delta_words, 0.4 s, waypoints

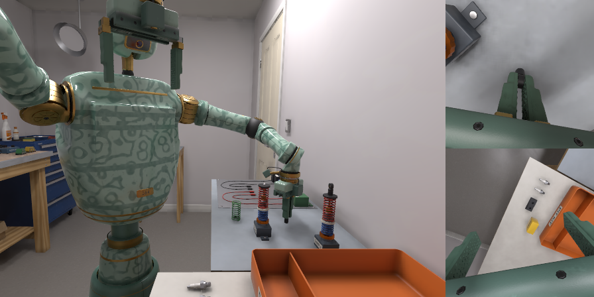R -139 -62 448, 0 100 0, 76 0 65, 110. L 233 332 823, 0 100 0, 74 0 67, 8. Base. Camera 1242, 0 13 99, 100 -3 0

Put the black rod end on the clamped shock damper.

R right 0 L left 14 up 81 near 8 tipaway 1 ccw 25 tipleft 1 close 8 B500500500
